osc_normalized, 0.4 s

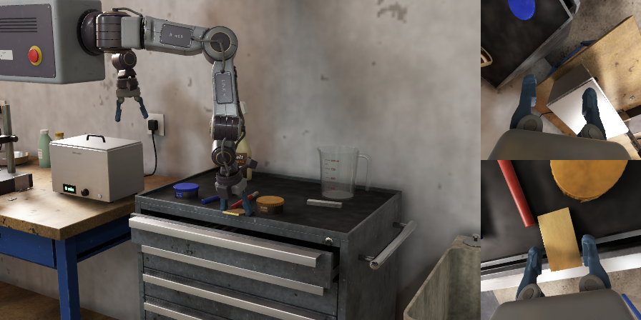R 216 -465 133, 34 1 -94, 1 -100 -1, 62. L 312 -19 339, -2 -13 -99, -60 80 -9, 72. Base. Camera -1071 -1261 603, 83 51 -22, 52 -85 0

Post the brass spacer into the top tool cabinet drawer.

[-0.075, -0.008, -0.016, -0.002, -0.422, 0.004, -0.73, 0.000, 0.000, 0.000, 0.000, 0.000, 0.000, -1.00, 0.000, 0.000, 0.000]
